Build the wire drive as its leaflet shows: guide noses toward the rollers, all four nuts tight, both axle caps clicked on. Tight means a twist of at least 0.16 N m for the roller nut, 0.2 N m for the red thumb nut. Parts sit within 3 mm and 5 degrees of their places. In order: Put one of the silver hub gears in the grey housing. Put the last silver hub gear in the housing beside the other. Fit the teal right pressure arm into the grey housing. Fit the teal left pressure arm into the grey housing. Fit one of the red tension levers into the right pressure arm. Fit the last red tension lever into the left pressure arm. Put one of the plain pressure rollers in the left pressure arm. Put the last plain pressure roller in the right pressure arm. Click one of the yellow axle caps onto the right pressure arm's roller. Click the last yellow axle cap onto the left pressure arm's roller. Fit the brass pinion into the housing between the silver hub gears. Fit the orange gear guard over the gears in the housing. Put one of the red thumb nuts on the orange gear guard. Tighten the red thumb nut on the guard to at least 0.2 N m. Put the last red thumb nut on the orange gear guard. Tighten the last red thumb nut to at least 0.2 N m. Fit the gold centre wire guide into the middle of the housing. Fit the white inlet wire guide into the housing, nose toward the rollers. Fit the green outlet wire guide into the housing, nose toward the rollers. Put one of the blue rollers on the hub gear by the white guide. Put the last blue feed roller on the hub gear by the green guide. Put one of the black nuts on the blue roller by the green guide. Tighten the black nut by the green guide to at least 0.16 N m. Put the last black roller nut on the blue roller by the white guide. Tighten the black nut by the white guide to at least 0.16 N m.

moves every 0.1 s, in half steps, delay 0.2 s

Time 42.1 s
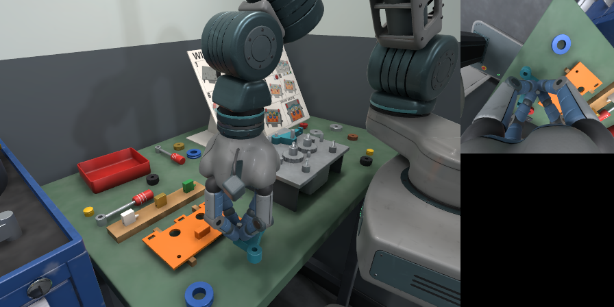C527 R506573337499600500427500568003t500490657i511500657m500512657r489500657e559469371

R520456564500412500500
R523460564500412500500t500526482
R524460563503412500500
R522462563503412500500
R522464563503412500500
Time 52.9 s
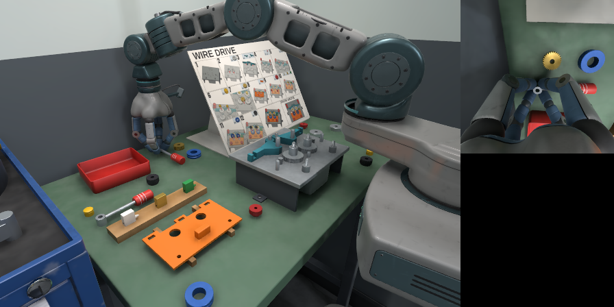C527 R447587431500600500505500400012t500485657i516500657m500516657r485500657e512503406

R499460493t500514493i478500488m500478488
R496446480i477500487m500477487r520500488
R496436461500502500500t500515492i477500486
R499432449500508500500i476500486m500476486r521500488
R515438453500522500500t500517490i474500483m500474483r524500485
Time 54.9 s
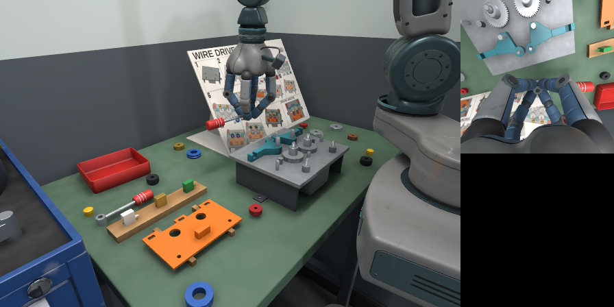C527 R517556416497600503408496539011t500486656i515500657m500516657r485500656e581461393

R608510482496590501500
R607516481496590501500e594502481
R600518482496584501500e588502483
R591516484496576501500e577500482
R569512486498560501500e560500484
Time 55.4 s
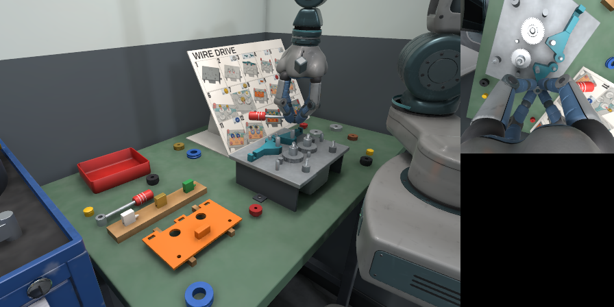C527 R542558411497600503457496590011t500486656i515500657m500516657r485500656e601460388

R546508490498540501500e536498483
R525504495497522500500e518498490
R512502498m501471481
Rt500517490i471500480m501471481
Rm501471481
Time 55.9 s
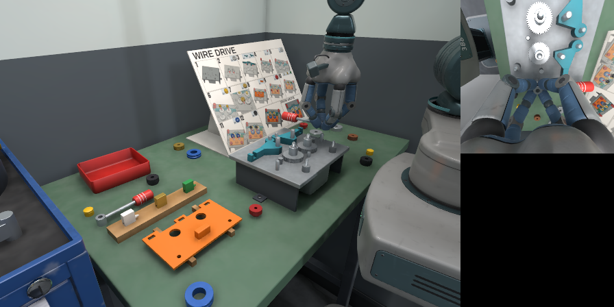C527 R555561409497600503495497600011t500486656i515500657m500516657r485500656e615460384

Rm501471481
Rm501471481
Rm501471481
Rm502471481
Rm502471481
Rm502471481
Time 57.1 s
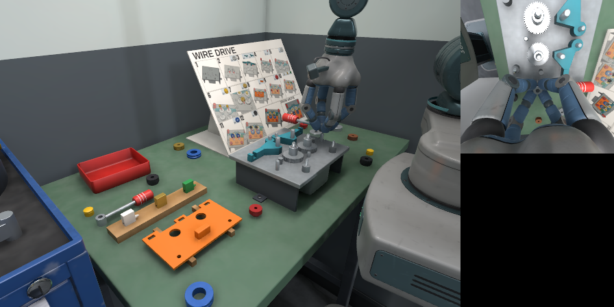C527 R555563409495600502498498600011t500486656i515500657m500516657r485500656e615460383

R500510500m502471480
R500512500m502471480
Rm502471481
Rm502471481
Rm502471481
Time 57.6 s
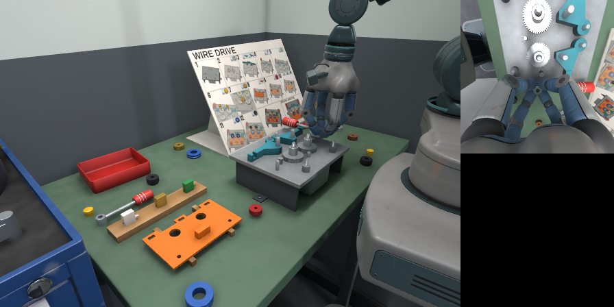C527 R555566409495600502498498600011t500486657i515500657m500516657r485500656e614460384

Rm502471481
Rm502471481
R500504500m502471481
R500510500m502471481
R500516500m502471481
R500516500m502471481
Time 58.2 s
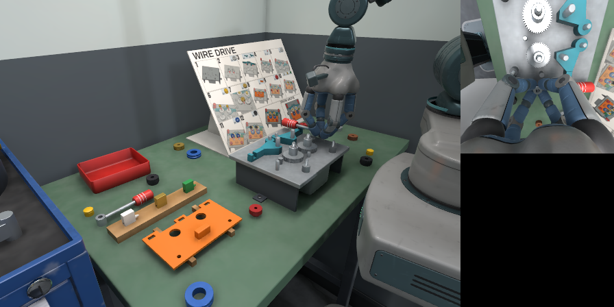C527 R555566409495600502498498600011t500486657i515500657m500516657r485500656e613460384

R500512500t500509496i484500492m501484492r514500493
R500506500t500501500i501500500m500501500r501500500
Rt500498500i502500500m500502500r498500500
Rt500497500i504500500m500503500r497500500
Rt500498499
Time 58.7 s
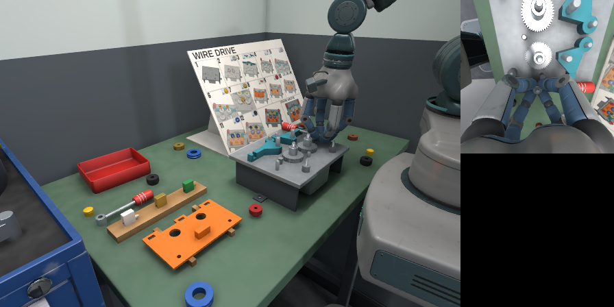C527 R555569409495600502498498600015t500483657i516500657m500518657r483500657e611460385

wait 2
R500484497i504500501r500500499
R497466497500498500500t500498500i506500501m500502499r499500499
R484452490500494500500i506500501m500502500r499500500e515500487
R465448483500486500500t500497501i503500501r498500501e502500493
R440446469502476499500i501500500r498500501
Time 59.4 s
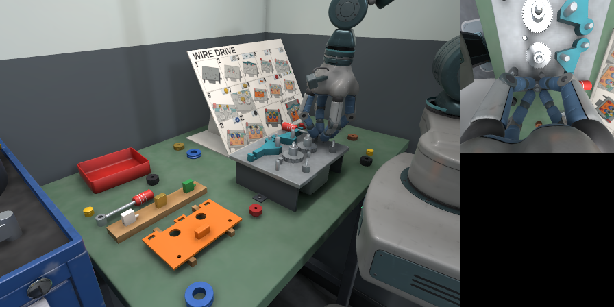C527 R555565408494600502497498600020t500481657i520500657m500520657r481500656e614460384

R415450461502466499500r498500501
R402470455500460497500t500499500m500501500
R394492448500458497500
R389510449500456497500r499500500
R388518451500456497500
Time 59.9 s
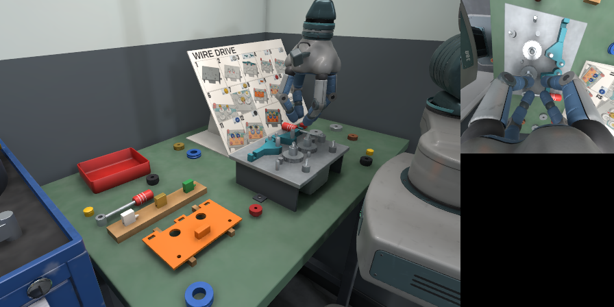C527 R539554401495600502474497597023t500479657i522500657m500521657r479500657e607460386

R389520449502458499500
R391520448502458499500
R391520448502456499500
R391522451499456498500
R391522451499456498500e394536482
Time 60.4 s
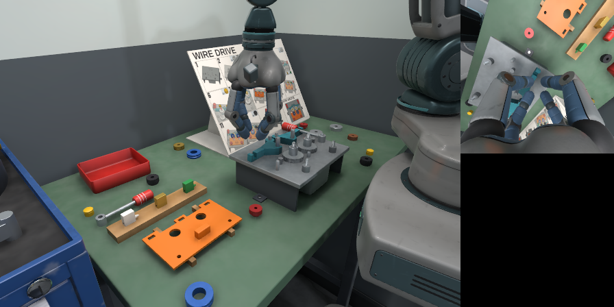C527 R510558388498600501440498580025t500478657i522500657m500522657r478500657e577463389

R391522451500458500500e395540478
R392522450500458500500e398542476
R389524449500458500500
R391530451500456500500
R393534451500458503500
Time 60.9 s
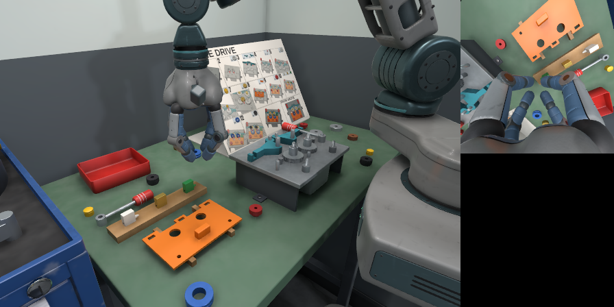C527 R479564373501600500412500547025t500478657i522500657m500522657r478500657e542475382

R395536453500458503500
R395536453500458503500
R399536454500460503500
R411532460500466503500
R434524472500476503500
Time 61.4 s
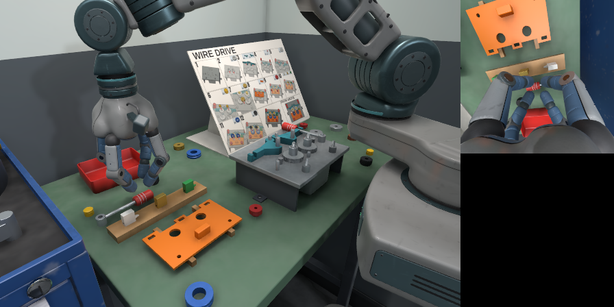C527 R454572362501600500401501514025t500478657i522500657m500522657r478500657e521486375

R459514482500484503500
R481506493500492503500
R493500498
hold
hold
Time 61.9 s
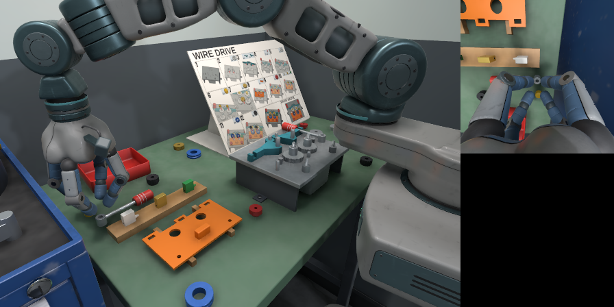C527 R439577355500600500400500494025t500478657i522500657m500522657r478500657e508495368

hold
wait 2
R501512502e500512503
R501526502
R503536503500498500500
R503534500
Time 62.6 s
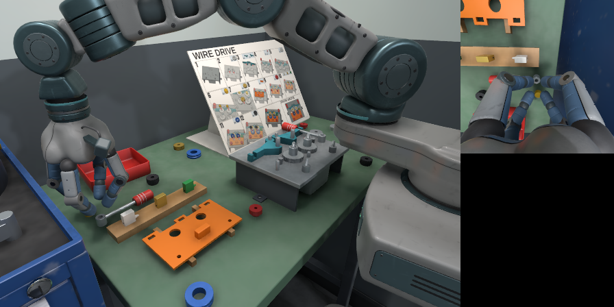C527 R439579355500600500400500494025t500478657i522500657m500522657r478500657e508497369

R502530499
R500524500t500505500i496500500m500496500r505500500
R500516500
Rt500505500i496500500m500496500
Rt500505500i496500500m500496500r505500500
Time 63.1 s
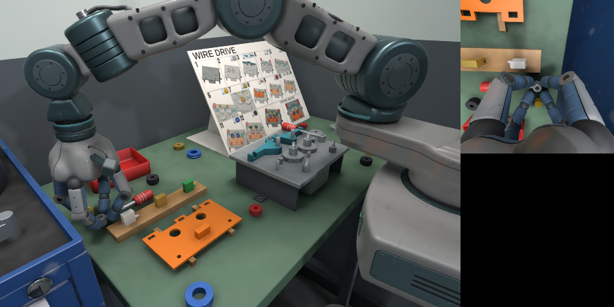C527 R439587355500600500400500493021t500480657i521500657m500520657r480500657e507500369

Rt500500501i496500500m500496500r501500500
Rt500499500i496500500m500501500
Rt500505498i495500498m500494497r507500497
Rt500513493i485500491m500484491r518500490
Rt500516492i480500488m500478488r523500487
hold
R500492500i480500488m500479488
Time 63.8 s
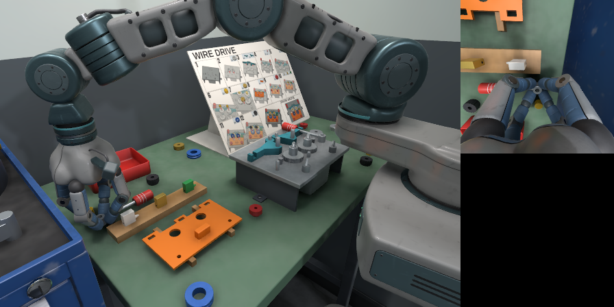C527 R439587355500600500400500493013t500485657i516500657m500517657r484500657e507500369

R500476500
R507462502500496500500t500514492m500478488r522500487
R521452506500490500500t500515492i479500488m500478487r523500487
R544444512502478499500i479500487r523500486
R569438517502464499500i478500487m500477487r524500486
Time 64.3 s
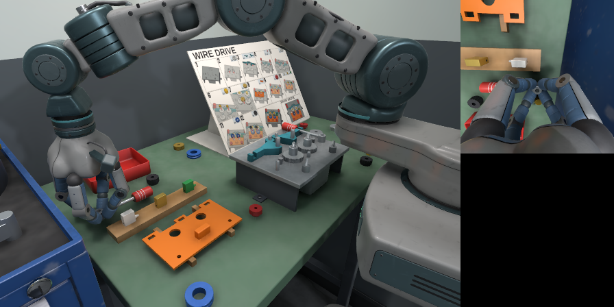C527 R440582355500600500400500491012t500485657i515500656m500516657r484500657e509496369

R590446521500454500500t500516491i477500485m500475485r525500484
R606462526500446500500t500518489i474500483m500473483r528500482
R614476530502440499500m500472482
R615482528502440499500e603454529
R616484526502440499500
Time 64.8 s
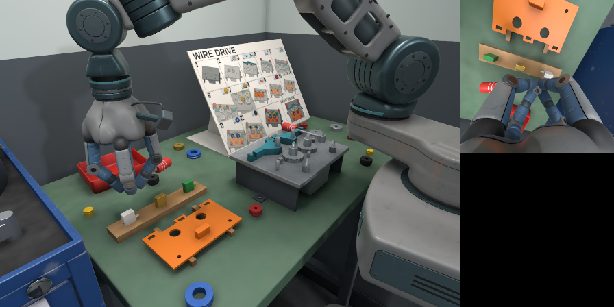C527 R461569360499600500411499455011t500486657i515500656m500516657r485500657e531480376

R617484527502440499500
R615484528503438497500
R615484528503438497500
R615484528503440497500
R615484528503440497500
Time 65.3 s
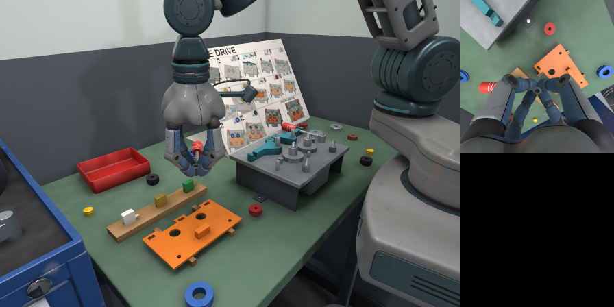C527 R491565367498600501447500415011t500486657i515500656m500516657r485500657e559469382

R611486527503442497500
R602486524502446499500r529501481
R581490521500458497500
R554494515500472497500
R529496507500484497500
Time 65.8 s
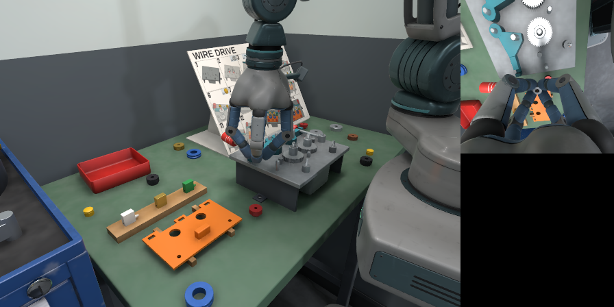C527 R518562374497600502494502400011t500486657i515500656m500516657r485500657e584462386

R513498503502494499500
R503498500502498499500
hold
hold
hold
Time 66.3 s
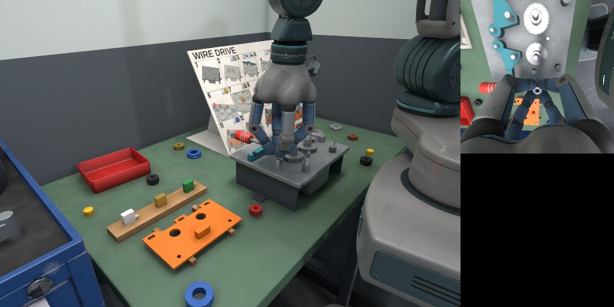C527 R524561375498600502505502400011t500486657i515500656m500516657r485500657e588461387

R500504500
R500510500
R500512500500498500500
R500512500
R500510500
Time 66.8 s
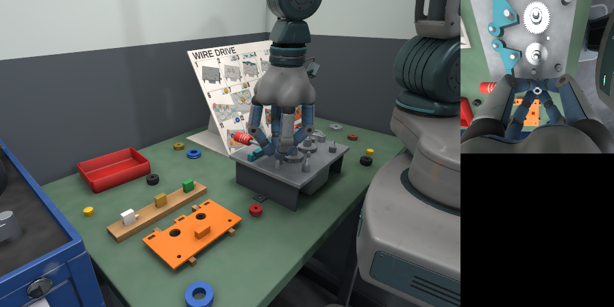C527 R524562375498600502505502400011t500486657i515500656m500516657r485500657e587461387

R500510500
R500510500
R500512500
Rt500518490i475501484m501472482r529501481
hold
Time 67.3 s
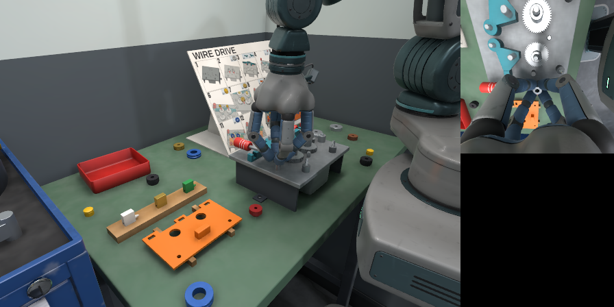C527 R524565375498600502506502400011t500486657i515500656m500516657r485500657e585462386

Ri475501484m501472482r529501481
Ri475501484m501472482r529501481
Ri475501484m501472482r529501481
R500504500i475501484m501472482r529501481
R500510500i475501484m501472482r529501481
R500516500i475501484m501472482r529501481
R500518500i475501484m501472482r529501481
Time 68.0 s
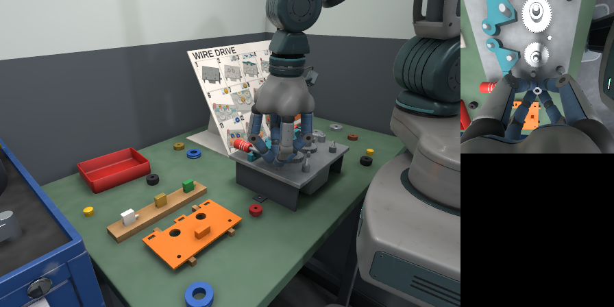C527 R524566375498600502506502400011t500486657i515500656m500516657r485500657e585462386

R500514500t500509495i487501493m501485492r516501491
Rt500501500i499500500m500501500r499500500
Rt500498500i502500500m500502500r498500500
Rt500497500i503500500m500503500r497500500
hold
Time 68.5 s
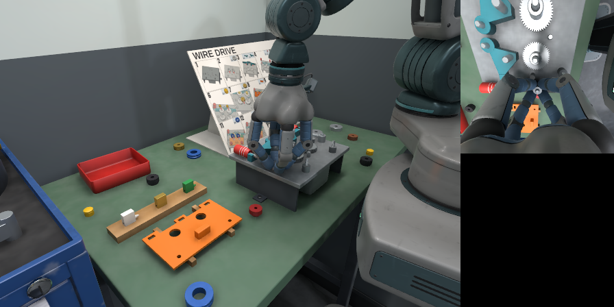C527 R524569375498600502506502400013t500485657i516500657m500517657r484500657e583462386

hold
Rt500497501r499500500
R501498502i499500500
R501486502t500496501
R501468504t500490501i505500500m500505500r494500500
R507452515500502500500t500479500i515500500m500515500r484500500
R516442531500504500500t500484500i515500500
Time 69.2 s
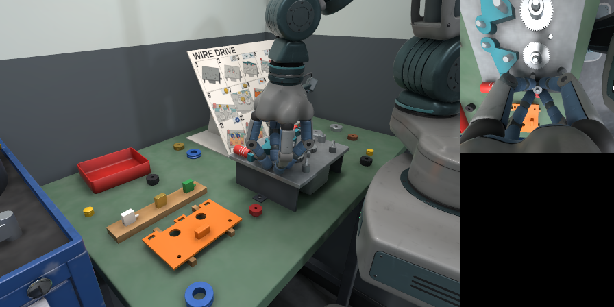C527 R524567375498600502506502400019t500481657i518500657m500519657r481500657e585462386

R528440555500506500500t500492500i512500500m500511500
R538448573500506500500
R546474589499508498500
R548498598499510498500
R551514604499510498500
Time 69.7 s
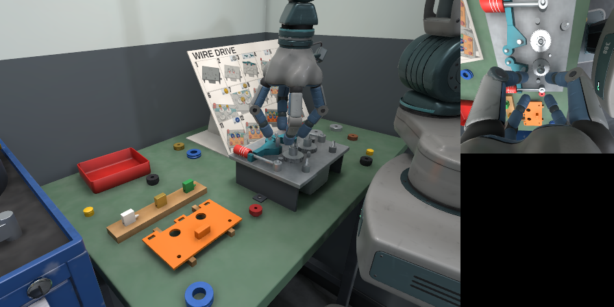C527 R531554388497600502502502400051t500465657i534500657m500534657r465500657e600460388

R551520604502508499500
R551522604502510499500
R551522604502510499500
R551522604499510498500
R551520604500510500500
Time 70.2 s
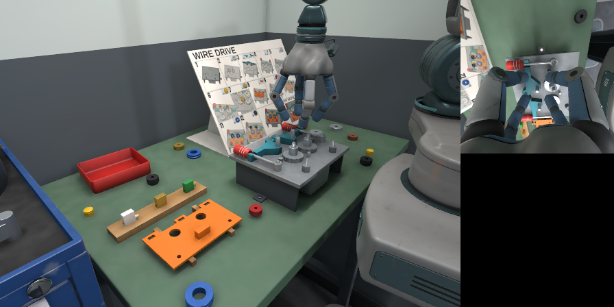C527 R543557412498600501494501400051t500465657i535500657m500535657r465500657e604460388

R549522605502510499500
R549524602502510499500e491514542
R547534599502510499500e490520550
R547544593502508499500
R540556584502508499500
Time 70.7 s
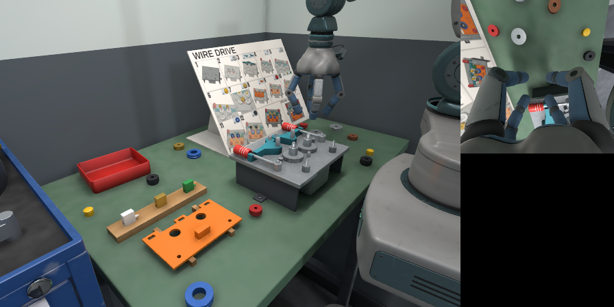C527 R556563439499600499485499401051t500465657i535500657m500535657r465500657e602462395

R532560572502506499500
R523550549503504500500
R512534529503504500500
R503516513
hold
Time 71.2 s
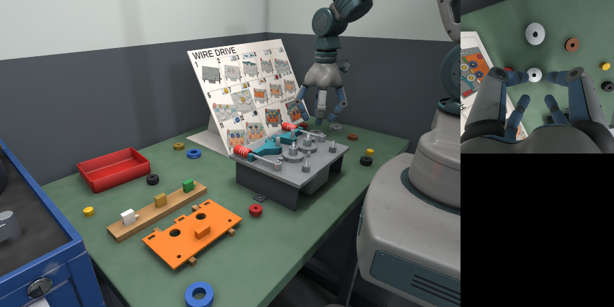C527 R567577459500600499479499402051t500465657i535500657m500535657r465500657e598469411

hold
R499500498
hold
hold
R500514500
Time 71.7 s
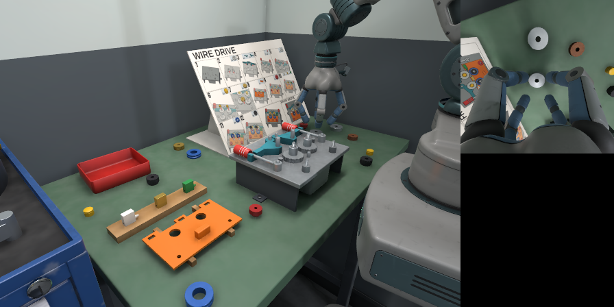C527 R567578460500600500478500402051t500465657i535500657m500535657r465500657e597470411

R498526501
R498534501
R497534500
R499532498
R500526500t500504500i496500500m500496500r504500500
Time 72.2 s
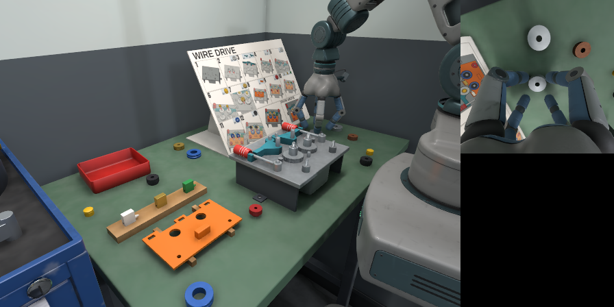C527 R567584460500600500478500402051t500465657i535500657m500535657r465500657e596471414

hold
R500504500t500504500r504500500
Rt500504500i496500500m500496500r504500500
Rt500504500m500496500r504500500
Rt500504500i496500500r504500500
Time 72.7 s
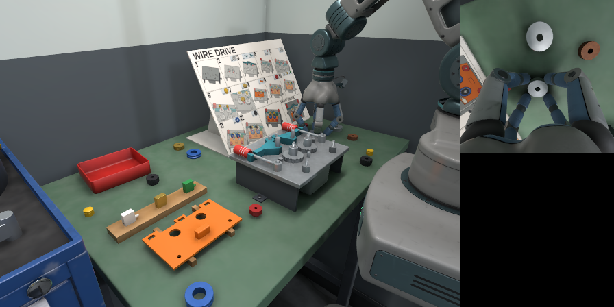C527 R566588460500600500478500402042t500470657i531500657m500531657r469500657e594473416

Rt500504500i496500500m500496500r504500500
Rt500502500i501500500m500496500r504500500
Rt500499500m500501500r504500500
R502504499t500503499i496500499m500496499r503500499
R502496499t500507497i488500496m500490496r509500496
R502480499t500512495i482500493m500484493r515500493
R495462491m500484493r515500493
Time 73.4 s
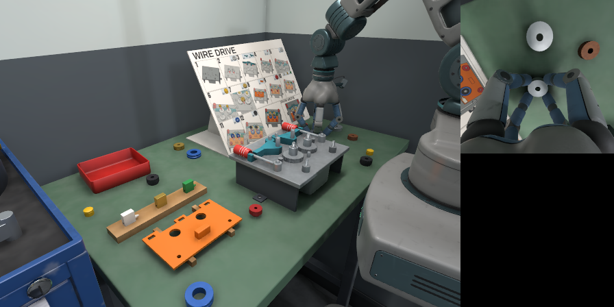C527 R566588460500600500478500402037t500472657i530500657m500528657r474500657e594473416

R485452476
R471446454
R458438431
R450436416
R445436410
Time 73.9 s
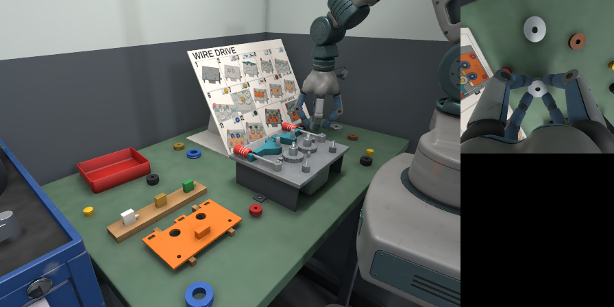C527 R564579455500600500478500402034t500474657i527500657m500527657r475500657e596468409

R444438409
R443440407
R442444403
R440450401
R439462400
